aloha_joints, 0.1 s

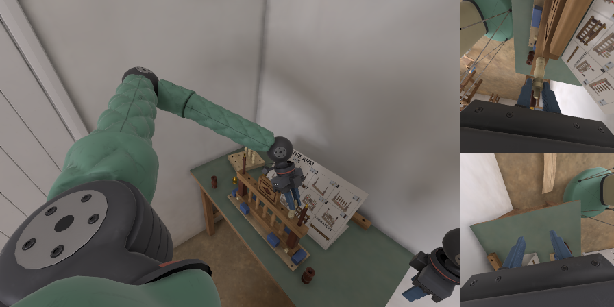R joints 93 43 -114 124 79 -71 -1, 601 -125 243, 0 0 -100, -99 12 0, 50. L joints 98 67 -119 126 104 -47 -50, 573 228 277, -6 -52 -85, 99 -12 0, 21. Torso joints 825. Base. Camera 122 67 837, 53 59 -62, 74 -67 -1
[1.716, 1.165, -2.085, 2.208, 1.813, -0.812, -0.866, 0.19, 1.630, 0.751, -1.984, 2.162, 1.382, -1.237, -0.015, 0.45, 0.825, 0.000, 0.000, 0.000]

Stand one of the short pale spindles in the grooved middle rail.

[1.704, 1.161, -2.087, 2.203, 1.805, -0.805, -0.868, 0.00, 1.630, 0.752, -1.984, 2.163, 1.382, -1.237, -0.015, 0.45, 0.825, 0.000, 0.000, 0.000]
